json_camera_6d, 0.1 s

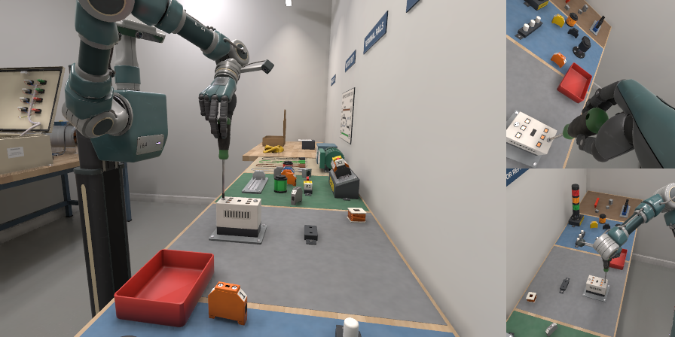R -73 -88 687, -5 98 17, -22 16 -96, 24, tips 16 27 124, 24 67 125, 6 66 125, -10 43 56, -22 42 51. Base. Camera 302, 0 -98 -19
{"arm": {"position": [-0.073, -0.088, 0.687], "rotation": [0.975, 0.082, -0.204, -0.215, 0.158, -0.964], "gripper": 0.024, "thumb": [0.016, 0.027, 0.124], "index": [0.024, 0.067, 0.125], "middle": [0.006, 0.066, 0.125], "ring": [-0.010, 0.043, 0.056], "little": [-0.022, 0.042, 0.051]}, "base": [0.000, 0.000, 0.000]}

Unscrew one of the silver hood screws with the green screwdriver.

{"arm": {"position": [-0.073, -0.086, 0.688], "rotation": [0.985, 0.010, 0.170, 0.166, 0.162, -0.973], "gripper": 0.009, "thumb": [0.019, 0.051, 0.116], "index": [0.022, 0.052, 0.120], "middle": [0.006, 0.057, 0.122], "ring": [-0.011, 0.044, 0.056], "little": [-0.022, 0.042, 0.050]}, "base": [0.000, 0.000, 0.000]}
